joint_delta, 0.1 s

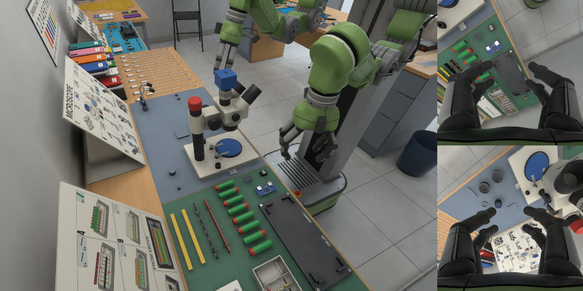R joints -20 5 72 55 107 156 69, 565 -47 259, 29 0 -96, 47 87 15, 46, tips 18 -31 146, 18 31 147, -18 31 146, -18 -31 146. L joints 18 4 79 36 104 165 56, 527 343 200, 0 0 -100, -86 50 1, 59, tips 18 38 147, 18 -37 147, -18 -38 147, -18 38 147. Torso joints 690. Base. Camera 892 616 614, -31 -65 -70, -90 43 0

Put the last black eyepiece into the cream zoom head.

R554585400455537495532499t500500500i500500500m500501500r500500500 L500500501499500500500499t500500500i500500500m500500500r500500500 B500500500
